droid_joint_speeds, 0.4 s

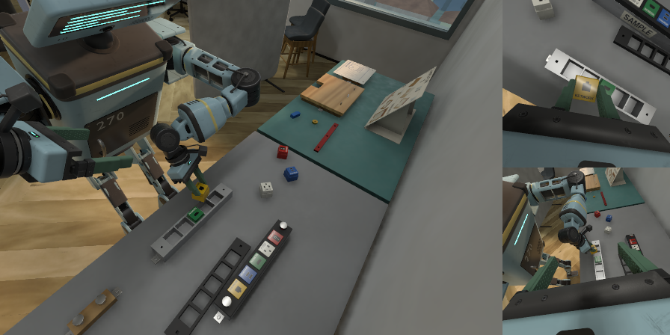R joints 96 50 -26 102 -54 95 -29, 423 -211 465, -4 83 -55, 100 7 3, 110. L joints 112 10 -102 116 -119 96 126, 421 16 125, 45 15 -88, 32 -95 0, 39. Torso joints 442. Base. Camera 811 -338 805, -34 58 -74, 80 59 10

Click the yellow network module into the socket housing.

[-0.03, 0.00, 0.00, 0.00, 0.00, -0.01, -0.01, 0.00, -0.06, -0.62, 0.03, -0.77, -0.03, -0.32, -0.67, 1.00, 0.005, 0.000, 0.000, 0.000]
